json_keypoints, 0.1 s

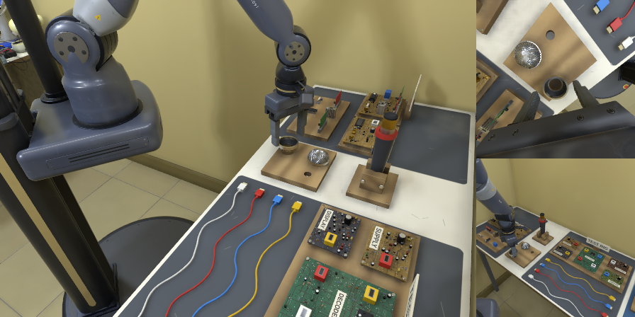R 461 -163 62, 0 0 -100, -98 -19 0, 69. Base. Camera 131 -755 515, 25 75 -61, 93 -35 -6
{"arm": {"points": [461.7, -162.2, 182.4, 505.0, -154.1, 62.2, 417.9, -171.1, 62.5]}, "base": [0.0, 0.0, 0.000]}

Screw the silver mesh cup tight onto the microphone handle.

{"arm": {"points": [461.6, -161.7, 179.8, 504.8, -153.6, 59.7, 417.8, -170.5, 59.9]}}
